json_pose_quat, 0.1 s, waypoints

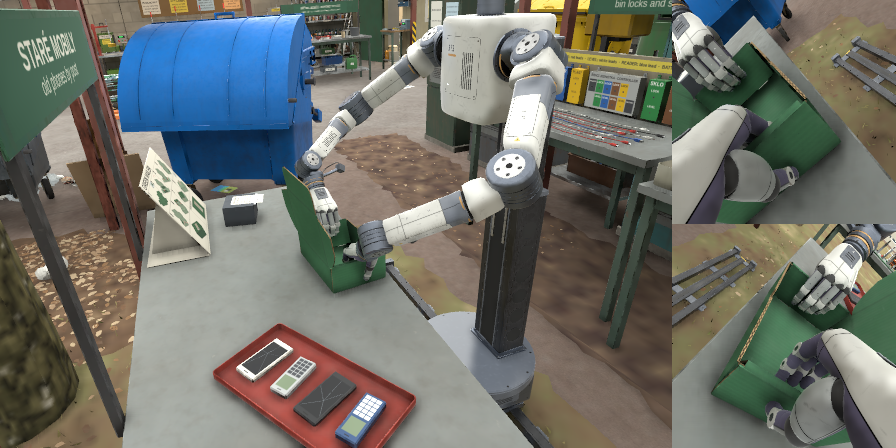R 518 -73 858, -1 10 -100, -6 99 10, 23, tips 17 31 121, 21 65 123, 4 71 123, -13 77 122, -28 78 109. L 499 166 830, -1 -13 -99, 7 99 -13, 3, tips 16 -44 124, 21 -63 125, 4 -61 125, -12 -61 120, -27 -60 109. Base. Camera 865 1117 1499, -26 -86 -45, -94 32 -6
{"right": {"position": [0.518, -0.073, 0.858], "rotation": [0.002, 0.032, -0.998, -0.048], "gripper": 0.023, "thumb": [0.017, 0.031, 0.121], "index": [0.021, 0.065, 0.123], "middle": [0.004, 0.071, 0.123], "ring": [-0.013, 0.077, 0.122], "little": [-0.028, 0.078, 0.109]}, "left": {"position": [0.499, 0.166, 0.830], "rotation": [0.001, -0.033, -0.997, 0.065], "gripper": 0.003, "thumb": [0.016, -0.044, 0.124], "index": [0.021, -0.063, 0.125], "middle": [0.004, -0.061, 0.125], "ring": [-0.012, -0.061, 0.120], "little": [-0.027, -0.060, 0.109]}, "base": [0.000, 0.000, 0.000]}

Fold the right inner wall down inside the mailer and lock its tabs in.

{"right": {"position": [0.517, -0.072, 0.844], "rotation": [-0.001, 0.041, -0.999, -0.014], "gripper": 0.000, "thumb": [0.018, 0.055, 0.113], "index": [0.020, 0.056, 0.121], "middle": [0.004, 0.063, 0.122], "ring": [-0.013, 0.068, 0.122], "little": [-0.028, 0.070, 0.109]}, "left": {"position": [0.499, 0.162, 0.831], "rotation": [0.002, -0.035, -0.997, 0.069], "gripper": 0.000, "thumb": [0.017, -0.073, 0.109], "index": [0.020, -0.047, 0.119], "middle": [0.004, -0.053, 0.121], "little": [-0.028, -0.061, 0.109]}}
